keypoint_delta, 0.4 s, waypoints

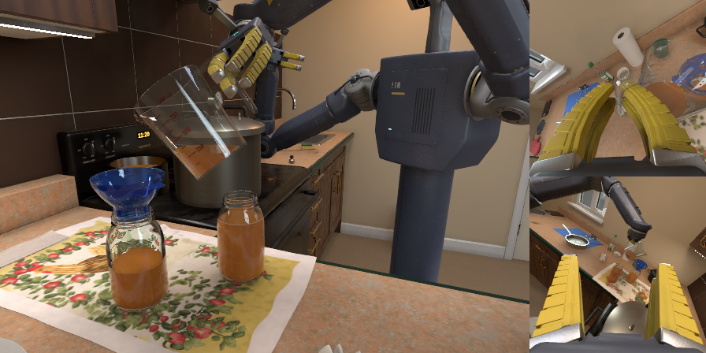R 43 -88 1081, 8 7 -99, -95 -29 -10, 110. L -50 -9 524, -12 45 -88, -81 47 35, 8. Camera 374, 0 26 97, 100 0 0

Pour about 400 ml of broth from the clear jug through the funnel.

R500500500 L496484550446496520435512519
